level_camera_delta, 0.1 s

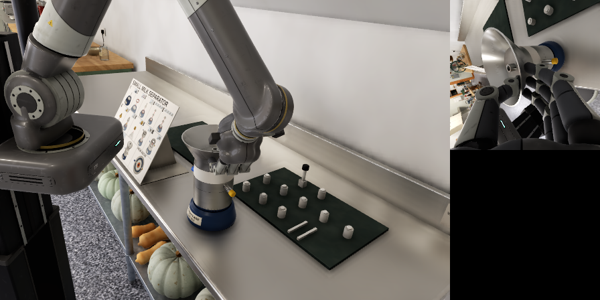R 22 370 724, -20 71 68, 21 70 -68, 0, tips 0 -12 175, 30 6 177, 0 10 177, -30 5 177. Base. Camera 620, 3 44 90, 100 -6 0

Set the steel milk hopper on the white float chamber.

R500500500500500500500t500498500i500502500m500502500r500502500 B500500500
